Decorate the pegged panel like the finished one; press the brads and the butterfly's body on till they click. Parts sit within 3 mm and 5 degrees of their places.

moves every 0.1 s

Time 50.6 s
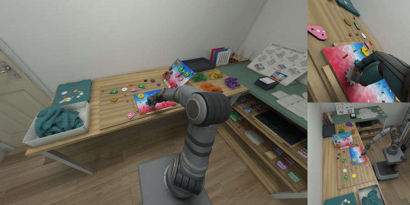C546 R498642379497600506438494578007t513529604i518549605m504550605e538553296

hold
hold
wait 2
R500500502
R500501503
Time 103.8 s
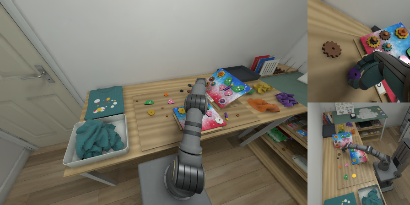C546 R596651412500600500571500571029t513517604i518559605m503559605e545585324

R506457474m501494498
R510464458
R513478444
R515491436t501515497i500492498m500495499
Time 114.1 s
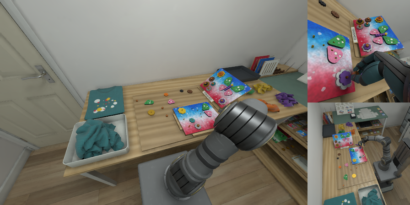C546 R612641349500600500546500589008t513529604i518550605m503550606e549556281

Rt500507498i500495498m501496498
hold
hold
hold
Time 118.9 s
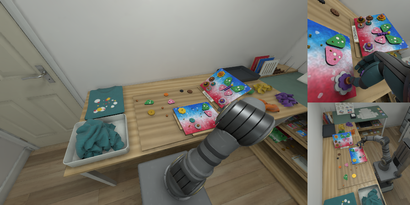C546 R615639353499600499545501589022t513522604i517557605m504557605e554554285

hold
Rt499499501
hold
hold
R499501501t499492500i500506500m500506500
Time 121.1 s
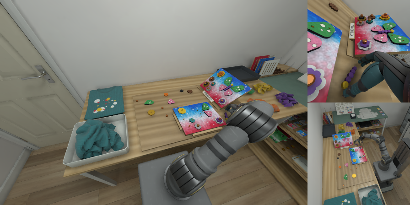C546 R631649359500600500529500596075t512495604i517583605m504583605e569569291

R499513501
R499512501
R500510500
R500507500
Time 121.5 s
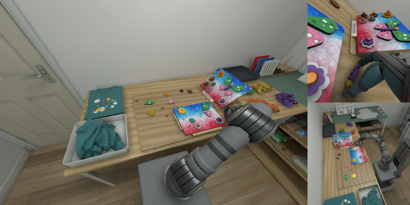C546 R631653359500600500529500596075t512495604i517583605m504583605e570571291

hold
hold
hold
Rt500504500i500497500m500498500
Rt500506500i500494500m500495500
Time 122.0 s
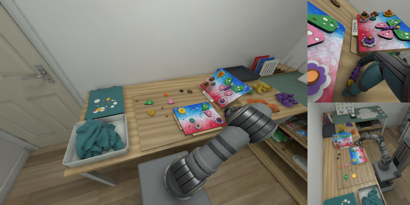C546 R631654359500600500529500596071t512497604i517581605m504582605e571571291

hold
Rt500505500i500495500m500495500
Rt500501500i500499500m500495500
Rm500495500
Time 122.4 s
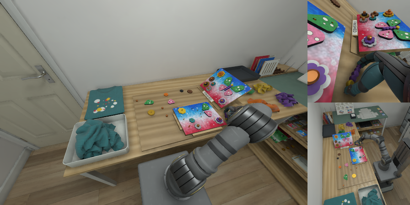C546 R631654359500600500529500596065t513500604i517578605m504577605e571571291

Rt500505501i500497501m500500499
Rt500511501i500494501m500500499
Rt500515500i500492500m500498500
Ri500492500m500496500
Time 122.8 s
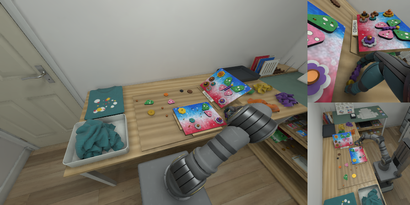C546 R631654359500600500529500596062t512502605i518577606m503578605e571571291

Rt501511500
R499493500
R499484501
R497472503500506500500
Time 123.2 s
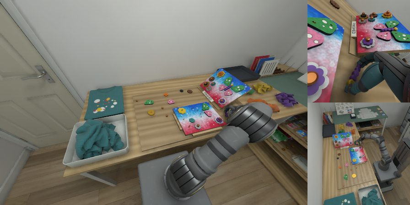C546 R631652359500600500529500596062t513503604i518577605m503578605e570570291

R495465505500513500500
R493468508500523500500
R492477509500532500500
R491486511500538500500
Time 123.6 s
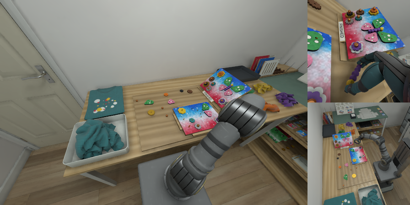C546 R629642361500600500550500586062t513503605i518577605m503578605e561565293

R490492512500540500500
R489495513500541499500
R488497512500541499500
R487499512500541499500
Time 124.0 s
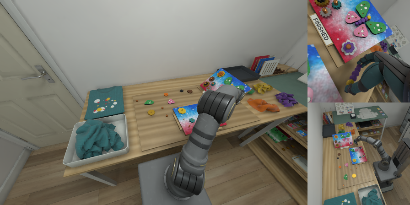C546 R625640366499600500588501548062t513503605i518577605m503578605e548565303

R486499511500541499500
R485500510500541499500
R483501509499541499500
R481502508499541499500
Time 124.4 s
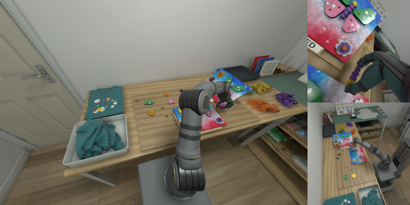C546 R620640369499600500600501501062t513503605i518577605m503578605e536572316

R479503507500541499500
R477503505500541499500
R476504503500541500500
R473504501500541500500
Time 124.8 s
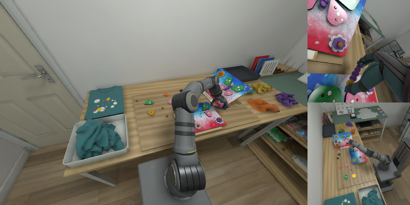C546 R613641371500600500591500459062t513503605i518577605m503578605e532582324

R470504500500541500500
R467503498500540500500
R464503496500540500500
R463504494500539501500
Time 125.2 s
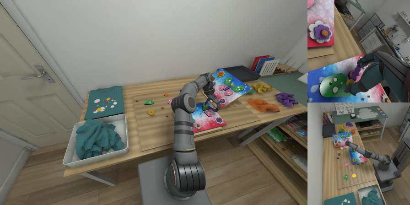C546 R600642370501600501557500418062t513503605i518577605m503578605e533590328

R464505493499537501500t499511500i498492500m501495500
R471507494499529501500
R479509496500519501500
R488507498500510501500
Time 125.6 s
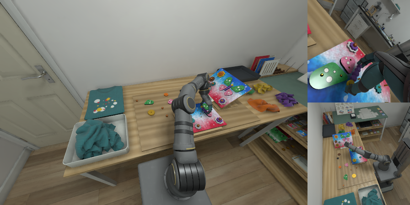C546 R591644368501600500529500404062t512502604i517576605m503577605e534593330

hold
hold
hold
R500500500
R501502500
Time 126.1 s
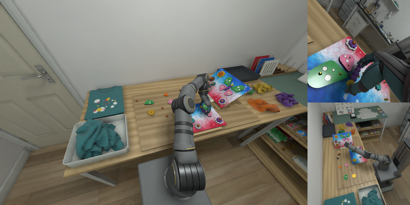C546 R590646368500600500526500403062t512502604i517576605m503577605e534593330

R501503501
R501505501500501500500
R500505501
R500505500
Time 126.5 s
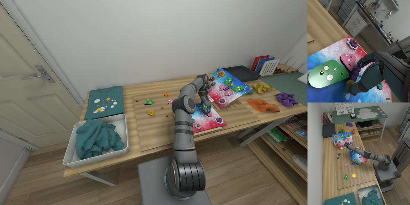C546 R590647368500600500525500403062t512502604i517576605m503577605e535594330

R500505500
R500505500
R500505500
R500504500
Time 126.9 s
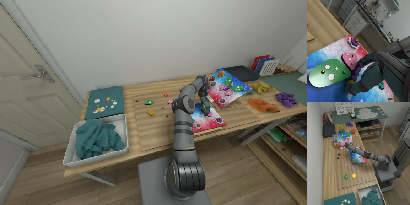C546 R590649368500600500525500403062t512502604i517576605m503577605e535595330

Rt501511500m501496500
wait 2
Rt501506500i499496500m501498500
Rt499500500i500501500m499500500
Rt500499500m500501500
Rt500499500i500502500m500502500
Rt500498500i500502500m501503500
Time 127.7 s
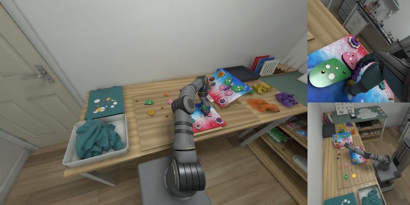C546 R590649368500600500525500403065t512500604i518578605m503578605e535595330

Rt500497500i500503500m500503500
hold
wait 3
R500498500
R500496500t501500500
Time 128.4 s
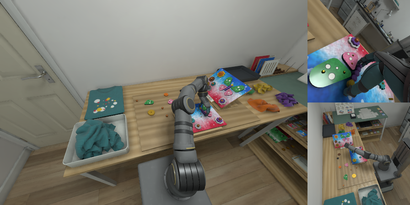C546 R590649368500600500525500403071t512497604i518581605m503581605e535595330

R500493500
R500491500
R500489500
R500489500
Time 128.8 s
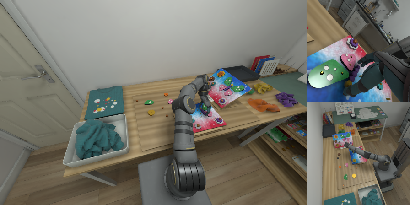C546 R590647368500600500525500403071t513497604i518581605m503581605e535594330

R500491500
hold
hold
hold
hold
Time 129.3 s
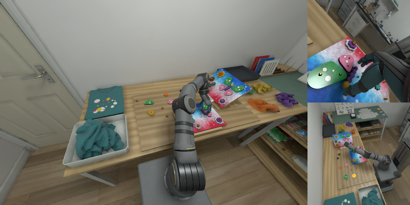C546 R590645368500600500525500403071t513497604i518581605m503581605e535593330

R501500498t500507500i500494500m500494500
R501500496t500513500i500488500m500488500
R501499494t500514500i500487500m500488500
R500499492t500513500i500488500m500488500
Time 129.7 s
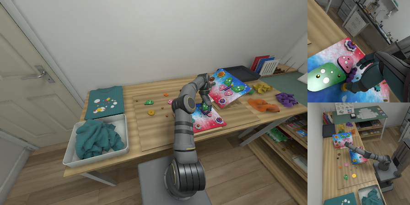C546 R590645367500600500525500403046t513510604i518568605m503570605e534593329

R501500490t500512500i500488500m500488500
R501500489t500510500i500490500m500488500
R501501490t500502500i500498500m501500500
R501500492i500499500m500499500
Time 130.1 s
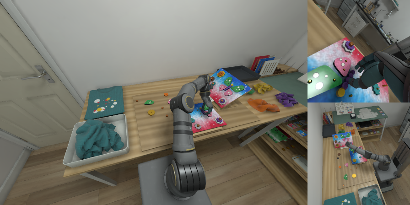C546 R590645364500600500525500403028t513519604i518559605m503561605e532590328

R501500495t500503500i500498500m500497500
R500500497t500503500m500497500
Rt500501500
Rt500501500m500499500
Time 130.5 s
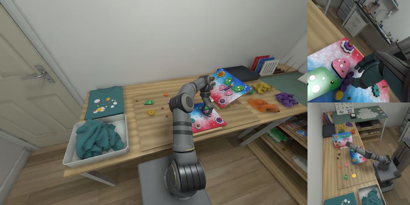C546 R590645362500600500525500403024t513520604i517557605m503558605e531589328

R500500500t500505499i500497499m500498499
Rt500501500i500499500m500499500
Rt500504499i500497499m500498499
Rt500499501i500501501m500500501
R500501500
R500503501
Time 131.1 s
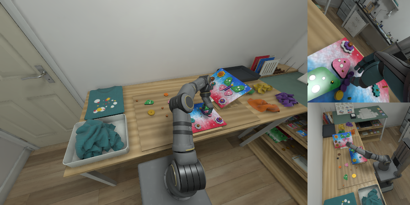C546 R590645362500600500525500403020t513523604i517555605m503556605e531589328

R500505501i500501500
R500506501
R500506500
R500508500
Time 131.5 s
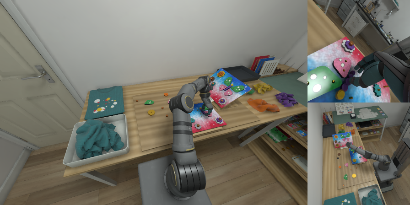C546 R591646363500600500525500403022t513522605i518557606m503557606e531590328

R500510500
R500512500t499500500
R500513500
R500515500t499500500
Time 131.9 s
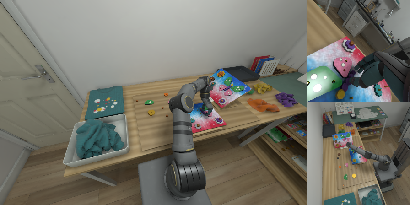C546 R592642363501600501526501403022t513522604i518557606m503557606e532585328

R500517500
R501501501500500500500
R500500501499500501500
R500500501498500500500
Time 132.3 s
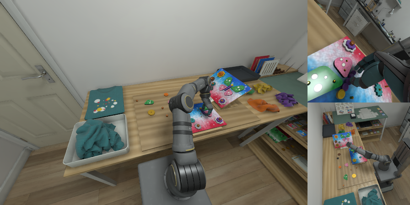C547 R592642363500600503526503403021t512523604i518557606m503557606e532584328

hold
hold
Rt500498501
R500501499t501497501i500501500m500501500
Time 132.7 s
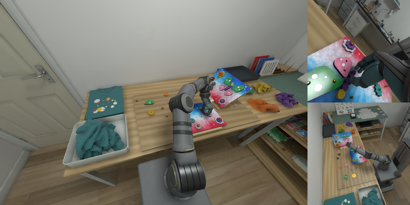C546 R591646363501600501525501403021t512523604i518557606m503557606e531589328

R500500499499500501500t501490500i500507500m500507500
R499497500t501484500i500510500m500511500
R499492501t500484499
R498485501t500493499
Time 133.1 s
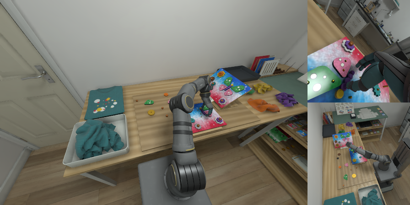C546 R590645363500600500525501403046t513508604i518566606m503567606e531589328

R493480506500493499500t499500500
R486478512500484500500t500503500
R478482520500474500500
R473487524500467500500t500502500
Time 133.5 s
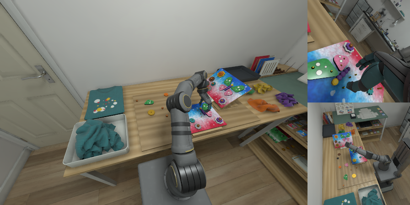C546 R585638367500600500544501410044t513510604i518567606m503568606e527586326

R469493528500463500500
R467497530500461500500
R465499532500461500500
R463501533500461499500
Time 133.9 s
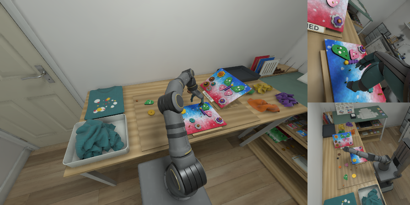C546 R574637378500600500580500440044t513511604i518567606m503568606e518582322

R461502535500461499500
R460503536500461500500
R458504538500461500500
R457504539500461500500
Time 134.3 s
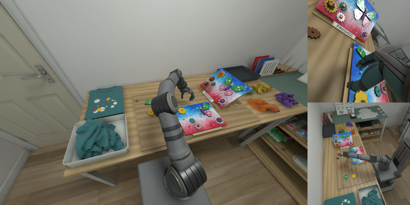C546 R560638391500600500598500483044t513511604i518567606m503568606e511580319

R454505541500461500500
R453505542501462500500
R452506543501463500500
R452506544501465501500
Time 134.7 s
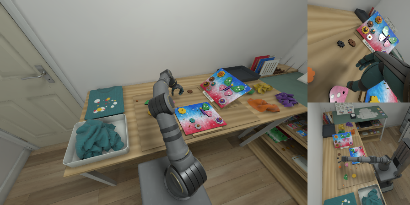C546 R544640405501600500596499528044t513511604i518567606m503568606e508581318

R453510543500467501500
R457514540500470501500
R467518531500478500500
R479519520501487500500
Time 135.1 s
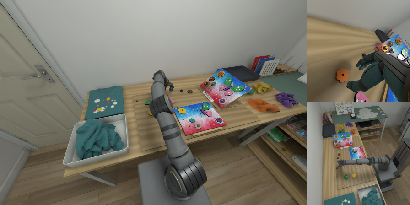C547 R530641418501600499581500558044t513511604i518567606m503568606e509583322

R490514510
R496507504
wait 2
R501500500
hold
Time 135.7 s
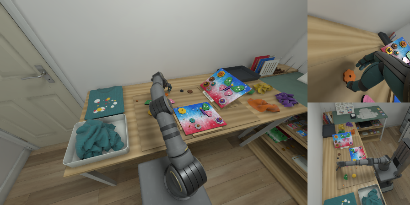C547 R528644420500600500580499560044t513511604i518567606m503568606e509586324

hold
hold
R502499500
hold
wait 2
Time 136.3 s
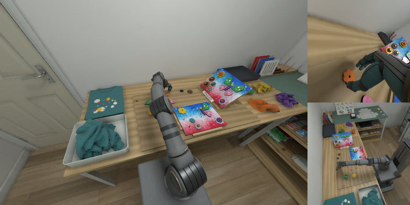C546 R528648420500600500580499560044t513511604i518567606m503568606e508590324

R500504500
R500508500
R500512500
R501513500
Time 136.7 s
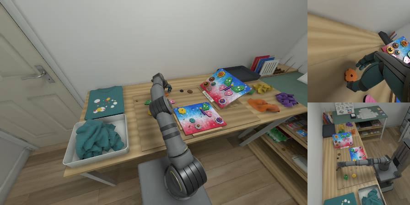C547 R528646420500600500580499560044t513511604i518567606m503568606e509586324

R501513500
R501511500
R500508500
R500505500
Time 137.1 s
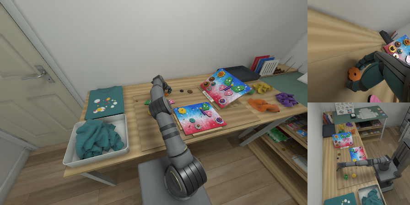C546 R528654420500600500580499560044t513511604i518567606m503568606e508592325

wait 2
Rt500503500i500497500m500497500
Rt500505500i500495500m500495500
Ri500495500
Rt500504500i500494500m500495500
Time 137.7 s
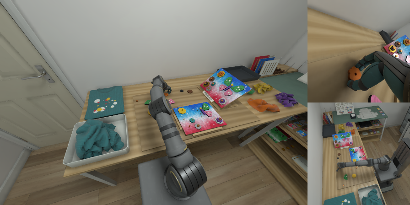C547 R528650420501600501580499560037t513514604i518563606m503564605e509588325

Rt500504500i500494500m500495500
Rt500499500i500499500m500495500
Rt500501500i500497500m500499500
Rt500508499i500493498m500498499
Rt501517497i500489497m500496498
